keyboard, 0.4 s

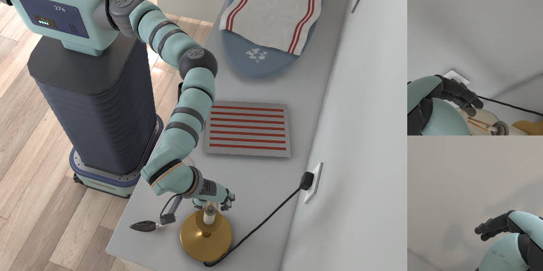R -591 683 590, 83 2 -55, -55 19 -82, 81, tips 13 -10 103, 18 89 104, 3 90 105. L 50 849 275, 0 100 0, -100 0 -6, 40, tips 13 -13 104, 20 -66 105, 6 -65 105. Camera 1145, 3 88 47, 100 -4 0

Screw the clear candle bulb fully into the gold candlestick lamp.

L> x17 thumb 0 -5 0 index 0 7 0 middle 0 7 0
